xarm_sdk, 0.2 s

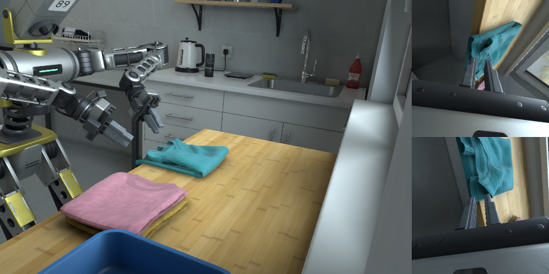R 485 -88 57, 75 34 -56, 60 -1 80, 16. L 489 70 57, 75 -34 -56, 60 0 80, 16. Base. Camera 1053 -855 386, -37 87 -31, 91 41 6
right.set_servo_cartesian([484.6, -88.1, 57.0, 125.2, -12.1, 105.9])
right.set_gripper_position(126)
left.set_servo_cartesian([488.9, 70.3, 56.5, 125.0, 11.8, 73.6])
left.set_gripper_position(121)
base.move(0.0, 0.0, 0.0)

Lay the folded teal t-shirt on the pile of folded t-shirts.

right.set_servo_cartesian([485.1, -88.0, 56.6, 125.3, -12.1, 105.9])
left.set_servo_cartesian([488.7, 70.1, 55.5, 125.2, 11.9, 73.7])
